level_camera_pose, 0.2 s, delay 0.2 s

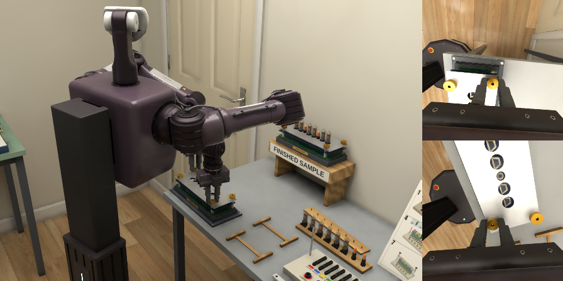R 12 853 1333, 0 100 0, 93 0 37, 21. L -58 853 1572, 0 100 0, 81 0 58, 20. Base. Camera 1741, 0 42 91, 100 -1 0
R503713583500600500593500537021 L486713643500600500581500558020 B500500500

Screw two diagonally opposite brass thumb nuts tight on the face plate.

R503713583500600500587500451011 L485713643500600500597500474011
